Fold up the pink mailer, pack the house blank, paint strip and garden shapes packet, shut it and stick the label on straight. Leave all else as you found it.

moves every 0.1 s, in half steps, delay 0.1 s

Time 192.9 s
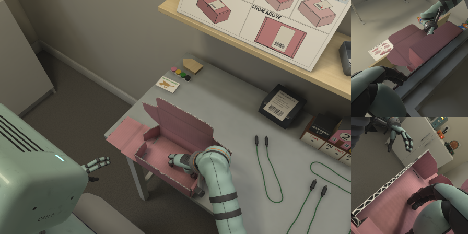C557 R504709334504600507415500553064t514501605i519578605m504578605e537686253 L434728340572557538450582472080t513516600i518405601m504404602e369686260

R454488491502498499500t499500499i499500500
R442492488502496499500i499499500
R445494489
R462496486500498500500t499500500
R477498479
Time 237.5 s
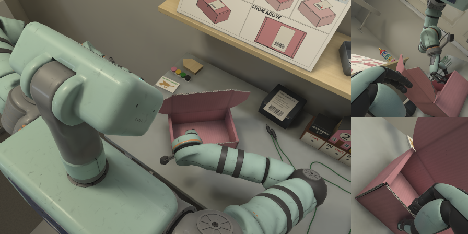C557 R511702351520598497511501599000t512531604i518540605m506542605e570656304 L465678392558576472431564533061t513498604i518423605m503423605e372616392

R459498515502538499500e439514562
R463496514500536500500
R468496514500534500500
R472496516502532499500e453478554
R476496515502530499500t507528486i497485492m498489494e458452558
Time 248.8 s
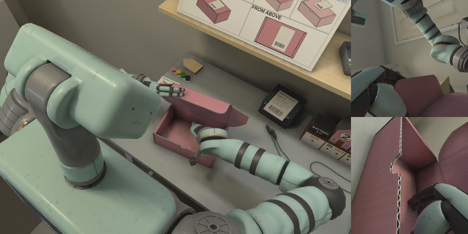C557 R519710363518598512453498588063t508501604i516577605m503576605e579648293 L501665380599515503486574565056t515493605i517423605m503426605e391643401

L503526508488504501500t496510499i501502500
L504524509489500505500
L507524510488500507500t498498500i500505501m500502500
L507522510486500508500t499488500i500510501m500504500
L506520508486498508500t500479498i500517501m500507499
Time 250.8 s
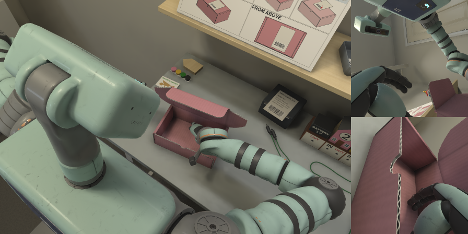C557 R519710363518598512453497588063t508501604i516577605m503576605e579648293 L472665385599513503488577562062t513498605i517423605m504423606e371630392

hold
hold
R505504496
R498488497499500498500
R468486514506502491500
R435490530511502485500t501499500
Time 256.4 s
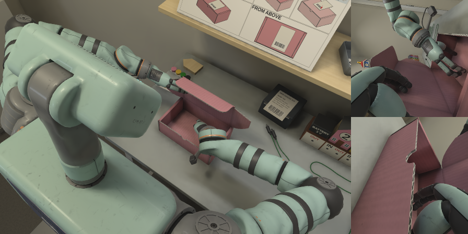C557 R524710365527595516458497591062t511501605i518576605m503576605e579649294 L500678395562573529426542553062t512499605i517423605m504424605e389631402

Rt512504500 L516494474492440503500t501499500
L523494471497456502500
Ri502501500 L524494472500472500500
Rt513504500 L514496482502486499500
L505498494t501498500
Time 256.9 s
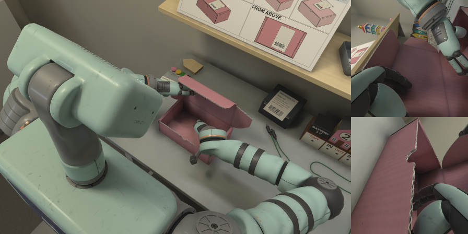C557 R524710365527595516458497591062t511502604i518577605m503576605e579649294 L504678389547575547412541523062t512499604i517423605m504424605e395647401

Ri501501500
Lm500499500
Rt514504501 L505496496498504501500t501498500
L516496488500514503500
Rt514505501 L527494483502524503500t501497500
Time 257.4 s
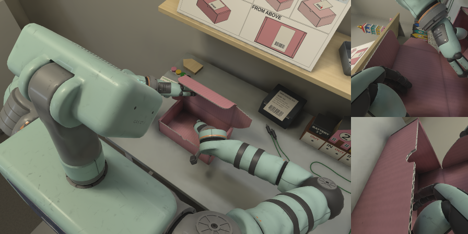C557 R524710365528595516458497591062t511501604i518577605m503576605e579649294 L506678388549575544413541527063t513500604i517423605m504424605e396645402

L533494484504530502500
L533494488504532499500
Rt515505500 L532494494504532495500t500495500
L530494500501532492500t499495501
L525496504499532486500
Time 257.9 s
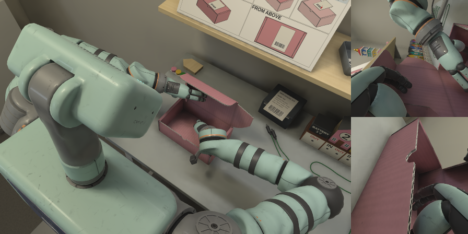C557 R524710365528595516458497591062t512502605i518577605m503576605e579649294 L514677385562572531426542552063t514499604i517423605m504423605e402639405

L522498506497532482500
Rt515505500 L518500507494532482500
Ri500501501 L514502509491530481500t498496500
Ri500500501 L510502510488524484500t497497500
L507502510489518488500t497498500
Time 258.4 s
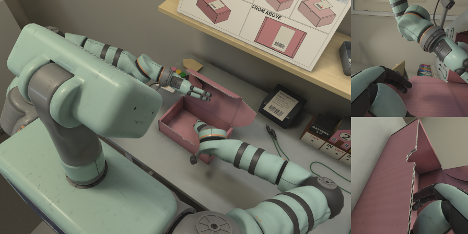C557 R524710365527595516457497590062t512502605i518577606m503576605e579649294 L519676386579561507450556566059t514496605i517423605m504423605e405640405

Rt516505500 Lt497499500
L499500496501498502500t497500500
L489500481509476516500t498501500
L474498467514464522500
L456500463509476516500t498503499
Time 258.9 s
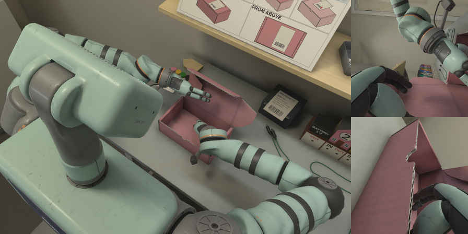C557 R524710365527595516457497590062t512502605i518577606m503576605e579649294 L516677383573566518439550562059t512495605i517423605m504423605e402640405

Ri501500499 L449504461
Rt517505499 L454508454500500500500t499502499
L463508456t501501500
L480502473
Lt502500500
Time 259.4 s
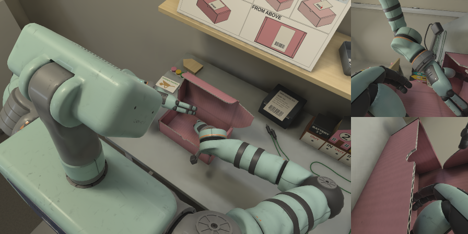C557 R524710365528595516457497590062t512502604i518577605m503576605e579649294 L505678373571568521436547561062t511498604i517423605m504423605e392645401

Ri500500501
Ri500499501 L500500500t501500500
Rt517505500
hold
R499516498
R496490495 L492498506
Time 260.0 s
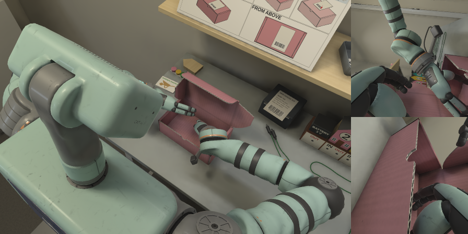C557 R524710365527595516457497590062t512502604i518577605m503576605e579649294 L505678373571568521436547561062t512498604i517423605m504423605e392645401

R494456492501502502500i500499500 L481496509
R495420486507494502500t507503500 L479496508
R497400475511484505500t491497501 L482496503
R506412468514474505500t486496501e534430448
R521430465516466505500i500501500 L500502497500498503500
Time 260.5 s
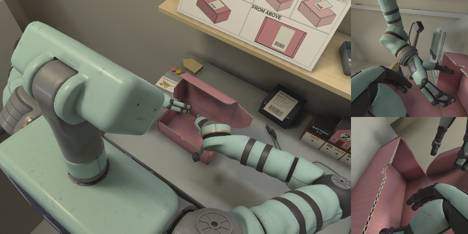C557 R523693362524595522450492586059t523505605i518576605m503576605e585636287 L501678375571568521437548561062t512498604i517423605m504423605e388643400

R534446465520460507500t492498499 L518526494496486515500
R541458468521456509500 L536552488494474529500e567524518
R543468471521456509500 L535560490492470533500e575528515
R539476476520460507500 L525556494492472530500e568528508
R541480482520464507500 L516552495492472530500
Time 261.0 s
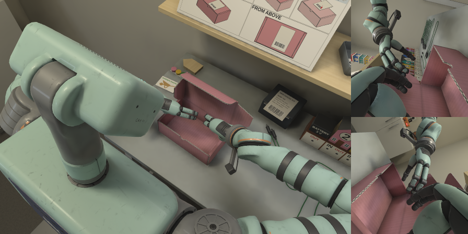C557 R531681355506590543425475562062t513502604i518577605m503576605e589622268 L506688374554580527421538548062t512498604i517423605m504423605e399647402

R549482486523464508500e477384529 L513552498494470532500
R561484488522460506500e482428526 L512552499493468535500
R565492484520454507500e493476520 L512554499493468538500
R570498491522454506500e504520519 L512550499493470535500
R578502508522454506500e509544536 L506544498497482520500e536510496
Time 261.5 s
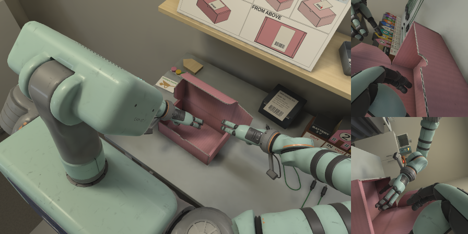C557 R547677351477577560411459518062t513502604i518577605m503576605e586603271 L510706374514594531402509517062t512498604i517423605m504423605e420656402

R573504518519458506500 L500536500500494507500e512520489
R539504513510476503500 L496522501e500520493
R510500507503492500500 Lt502499501
Lt503499501i501501501
Lt504500501i502501501
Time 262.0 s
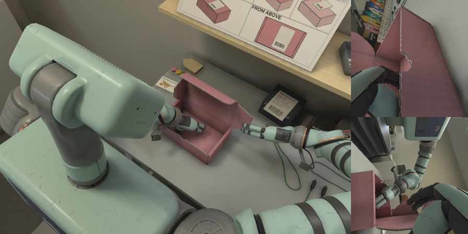C557 R558677353459569560411454491062t513502604i518577605m503576605e587609278 L510710373505595531401502512062t510498604i516422605m504423605e422657401

Lt505500501i502502501
hold
R498498504 Lt506500500i502502500
R496498505 Lt506501500i502501500
R496498505 L495514504t503495501i501503501m500502500
Lt503489501i501507501m500504500
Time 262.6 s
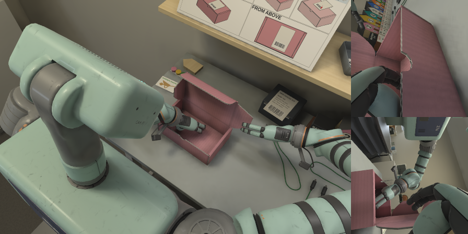C557 R558677354459569560411455492062t513502604i518577605m503576605e587609278 L510710373506595531401502512062t510498604i517422605m504424605e422657401

Lt503491501m500503500
R498498501 Lt503492500i501506500
R495498506 Lt503494500i501505500m500499500
R482500523500504500500 Lt503496500i501504500
R468502538500506500500 Lt503497501
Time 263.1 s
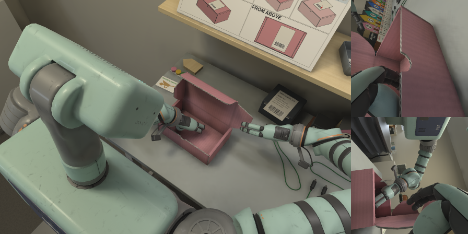C557 R556678356460569561411455493062t513502604i518577605m503576605e587610280 L510710373506595531401502511061t510497604i516422605m504426605e422657401

R467500544499510498500 Lt503497501i501503501m500499500
R470498540502512499500 Lt503498501m500499500
R475500531502514499500
R480500520500520500500 Lt503499500i501502500m500499500
R482498506500534500500 Lt503498500i501503500
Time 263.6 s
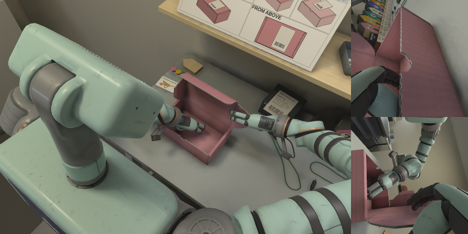C557 R549678365468569565411455504062t513502604i518577605m503576605e586611283 L510710373506595531401502511061t510497604i516422605m504425605e422657401

R482496496499544498500 Lt503496500i501504500
R484496492496544498500 Lt503497501i501503501
R487498492496538498500 Lt503498501
R489498495497532500500e507538458 Li502503500
R487498499497528500500t501501501 Li502502500
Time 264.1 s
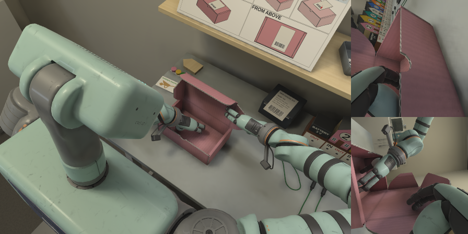C557 R547678364495571571418457537063t512501604i518577605m504577605e589617269 L510710373506595531401502512061t509498604i516422605m504424605e422657400

R483498500497524500500t501502501 Li501503500
R480498497498520501500
R486498495498518501500t502504501 Li501502500
R498498497498520501500t502505501 Lt503498500
R494498502498522501500t502505501
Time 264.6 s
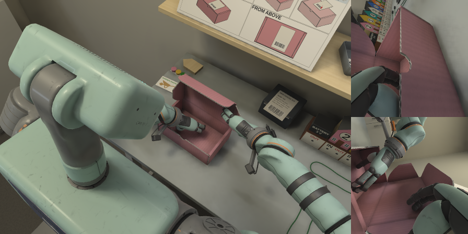C557 R544678362508573568427458554063t512501605i518577605m503577605e586647255 L510710373505595531401502511062t509498604i516423605m504424605e422657400

R481498504496534501500
R470498507494552502500e423654517 Lt503499501
R465496513497554502500t501503500e411644540
R461494521500544500500e418608560
R460492527500520500500e454554556 Li502501501
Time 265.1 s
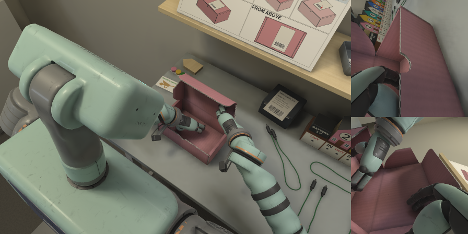C557 R538678364532576557453460579061t513503605i518577605m503576605e568679261 L510710373505595531401502511062t509498604i516423605m504424605e422657401

R463492527500492500500
R468492528499474498500
R477494529500468497500 Li502502500
R481494529506466498500t500503500 Lt503497500i502503500
R486494528510466500500 Lt504495500i501504500m500501500
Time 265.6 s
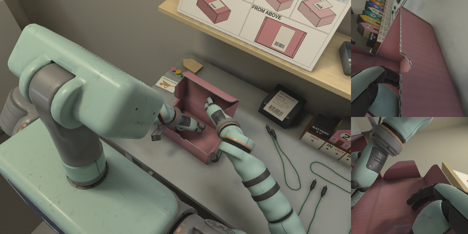C557 R530677371521574564437461567063t514501605i518577605m503576605e572673269 L510710373505595531401502511062t509498604i516423605m504424605e422657401

R492496526512466503500 Lt504496501
R495498524515466507500 Lt503497501i502503501
R498500521517466510500t499504500e548412515 Lm500499500
R499502518517466513500e555370534 Lt503498501i502502501
R505502516515474514500e547338557
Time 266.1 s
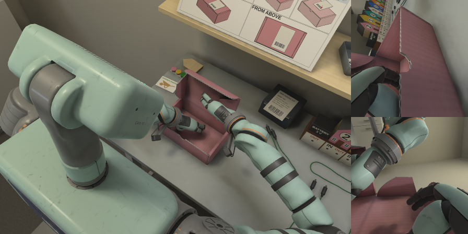C557 R527677377493565576423448537061t514503604i518577605m503576605e584652273 L510710373505595531401502511061t509498604i516422605m504424605e422657401

R516500515512484513500t498502500e524352564
R512498506506486508500 Lt504495500i501504500m500501500
Rt497500500 Lt504490500i501507500m500503500
R496502498496502498500 Lt504486500i501510501m500504500
R486502495494510495500t496498500 Lt504489501i501508501m500502500
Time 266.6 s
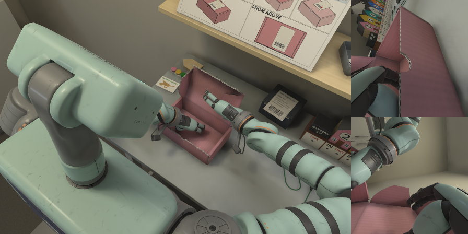C557 R530676378484560579424442529058t514505605i518577605m503576605e587633281 L510710373505595531401502511060t509497604i516422605m504426605e422657400

R479500491492512493500 Lt504493501i501506501m500499500
R482498486491512491500t498497500e462658438 Lt504495501i501505501
R495498484491514491500e450640452 Lt503497500i502504500m500498500
R501498487493518490500t499498500e454598471 Lt503498500i502503500
R494498482494516492500t499498500e465564479 Li502502500m500499500
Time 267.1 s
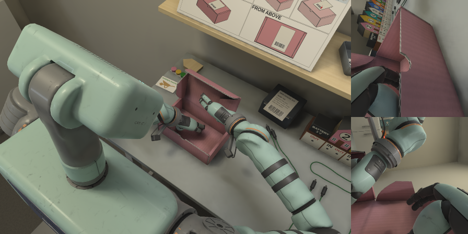C557 R527677374499567575424451543061t511502605i518577605m503576605e578665268 L510710373506595531401502511060t509497604i516423605m504425605e422657401

R485502466t500498500e476540468 Lt504498501m500499500
R473506450 Lt503499501
R461506444 Lm500499500
R463504453500500500500 Li501501500
R478502477t501501500
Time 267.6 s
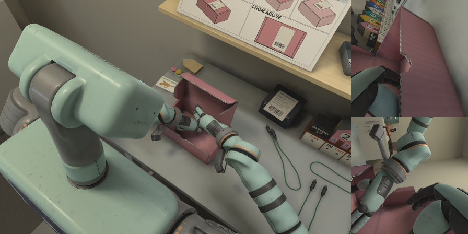C557 R521678362503567574425452546063t511501605i518577605m503576605e572674258 L510710373506595531401502511061t509498604i516423605m504424605e422657401

hold
Rt501501500
hold
hold
hold
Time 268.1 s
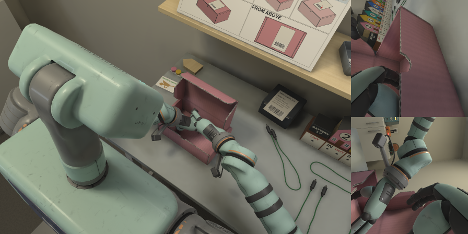C557 R520678361503567574425452546062t512502605i518577605m503576605e572675258 L510710373505595531401502511061t509498604i516423605m504424605e422657401

R497500500
hold
hold
hold
R523496463498502501500
R551494428495504504500 L496506505496500498500
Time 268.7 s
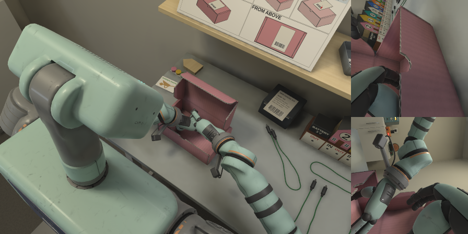C557 R522679358503568573426452547062t512502605i518577605m503576605e573672253 L510710373505595531401502511061t509498604i516423605m504424605e423657401

R574498426491510504500 L496468505481498501500
R590502439485518506500t500497500i500503500m500504500 L495424504466496505500t503500500
R591504446478524511500t500491500i500509500m500509500 L493396500459494505500t502501500i501500501m500499500
R584508446473528514500t501486498i500513498m500514499 L482398496457494509500t501504500i500497500m500496500
R574512456467534516500t501484494i500515494m500517496e497452458 L453422490462498516500t500508500i500493500m500492500
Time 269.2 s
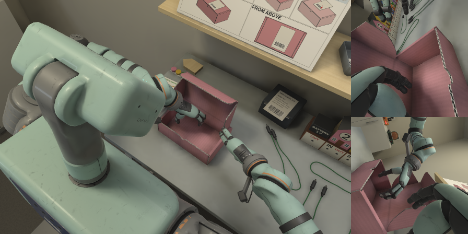C557 R545680341508580560440456566079t512494604i518586605m503585605e579647231 L508692373499600502400499506062t513498605i518423605m504423605e420641406

R566514469463540517500t502483492i500514492m500516493e496480481 L423448489468502521500
R574516486461542518500t500483490i500518488m500515491e508480504 L406470504476510515500m500496500
R588520498461540518500t499485489i500517488m500514490e517478523 L402484525484516509500
R593530512465538516500i500512490m500511492e519494536 L405492547492514503500
R594542520467538516500 L412494562497510500500
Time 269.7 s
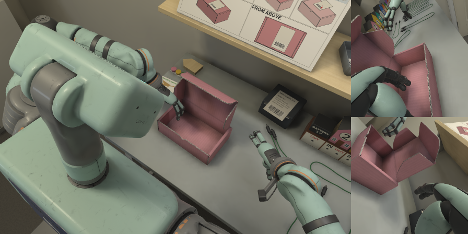C557 R567687337508596525476477594081t513470591i518608592m503608593e581642232 L485685376488598484402490515075t512505605i518417605m503416605e397629405

R593548526467536516500 L418494570
R590552526469532515500 L425488574500504500500
R581564520477524509500 L433480578
R569570514488514504500 L442478577
R539546506496506501500 L465484548
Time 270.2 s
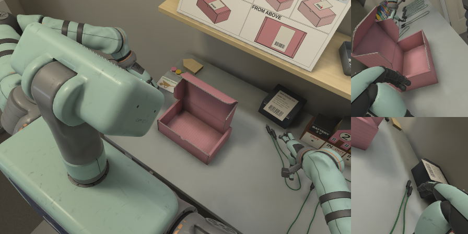C557 R591704342499600501502499600081t512469590i518610590m503611591e584650246 L465681396488598484402491518076t512505605i518417605m503416605e378620397

R513514501499502498500 L487492517
R502500499 L497498500
hold
hold
hold
hold
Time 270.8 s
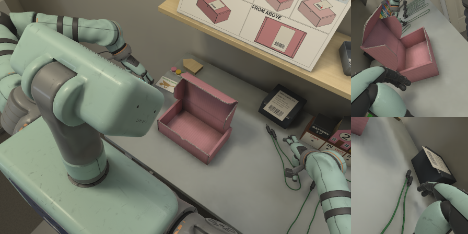C557 R592706343500600500503500600081t512469590i518610590m503611591e583651248 L464681398487598484402491518076t512505605i518417605m503416605e378620396

R499496498 L496498498
hold
hold
hold
R499524498
R499546498
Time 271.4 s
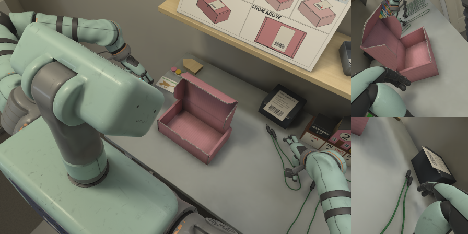C557 R592708342500600500503500600081t512469590i518610590m503611591e583652248 L463681398488598484402491518076t512505605i518417605m503416605e377619396

R499540498
R498522497
R491510494
R483502490
R475502486
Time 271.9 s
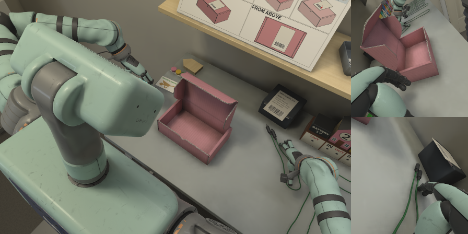C557 R591715342500600501503499600081t512469589i518611590m502612590e582656247 L463681398488598484402491518076t512505605i518417605m503416605e377619396

R470502482500498500500t501500499m501498501
R463500477i500499500
R461500477498498501500t502500500m502497502
R459500478t502500500
R459500478t502500500m502497502
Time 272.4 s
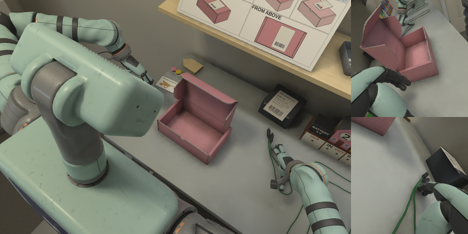C557 R582715337500600501501499600081t512469588i518610590m503612590e580655242 L463681398487598484402491518076t512505605i518417605m503416605e377619396

R462500478500498500500t502500500m501496502
R467500479
R477500485498498501500m501496503
R484498492
R494492495t500500501
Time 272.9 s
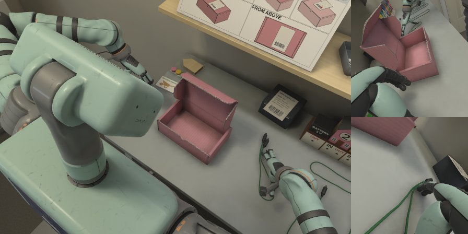C557 R574715333500600501500499600081t514469588i518610590m504611591e579654238 L463681398488598484402491518076t512505605i518417605m503416605e377619396

R502478499
R504452502t499500500m500498501
R503436500m499502499
R499454498m499502498
R499482498m499502498
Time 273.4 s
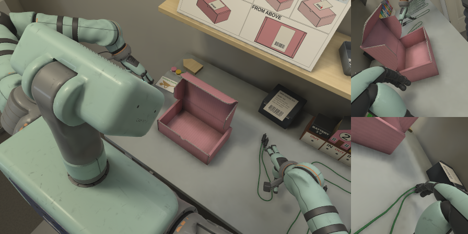C557 R575704333500600500500500600081t513469589i518610590m504610592e582647237 L463681398487598484402491518076t512505605i518417605m503416605e377619396

hold
hold
R472474493495484506500
R446450487491470511500e511468509
R437442484488464514500e512468513
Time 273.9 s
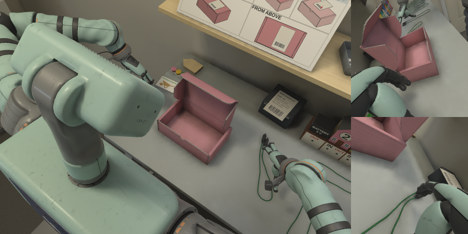C557 R570699332496600497489503599081t513469589i518610590m503610591e583643238 L464681398487598484402490518076t512505605i518417605m503416605e377619396

R434442484488462514500
R435442486488462514500
R441446486489466515500
R463464490493478510500
hold
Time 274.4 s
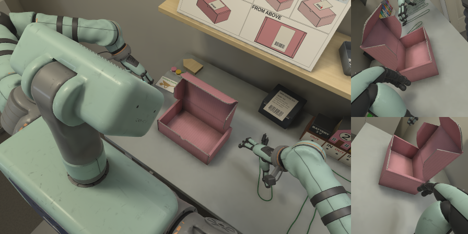C557 R554686328488598484459509591081t513469589i518610590m503610591e586637243 L463681398487598484402491518076t512505605i518417605m503416605e377619396

hold
R498498497
L500500497
R499510498e504504505 L499510498498500501500e502526503
R500526500498500501500e508508507 L500524500e499552506
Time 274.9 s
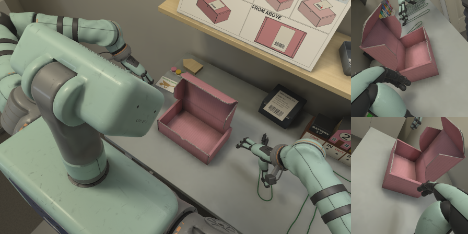C557 R554687327487598484459510591081t513469589i518610590m503610591e586637243 L463682398487598483402490518076t512505605i518417605m503416605e377621397

R500530500e509514509 L500530500e498564504
R500520500e508508504 L498520501e494552502
R499504498502500499500e504498502 L498506497502500499500e496532501
Le500512500
L498494497
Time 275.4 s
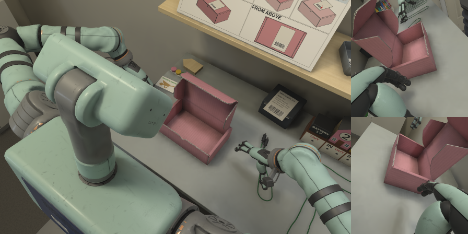C557 R554692328487598484459510591081t513469589i518610590m503610591e588638244 L464687398487598484402490519076t512505605i518417605m503416605e376632397

hold
R499500498
L504498505500496500500t500498500i500502500m500502500
L530498528504480499500t501494501i500505501
L558500552509464499500t500499500i500501500
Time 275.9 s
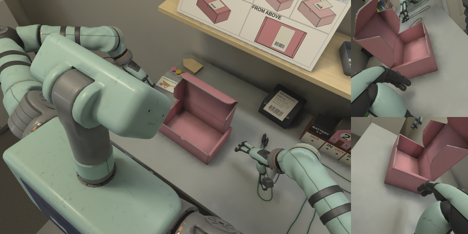C557 R554692328487598484459510591081t513469589i518610590m503610591e587638244 L466687401488598484401490512072t512503605i517419605m503418605e378633398

L567508568509456499500t500494501i500505501m500502500
L563516573509454499500t500485501i500510501m500506500
L560520572510456497500t500502499i500498500m500499500
L559524574513456498500m500498500
L559524574513454498500
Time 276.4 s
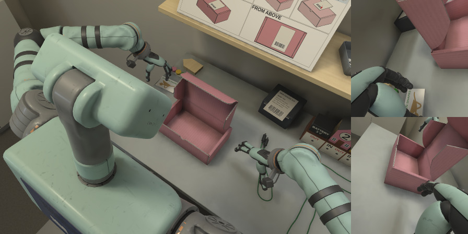C557 R554692328487598484459510591081t513469589i518610590m503610591e587638244 L484692421494599489405491471066t512499605i517421606m503419605e392641404

L562522571512454496500
L567520568512454496500
L573520566512454499500
L574518565512454499500
L568516559512456496500
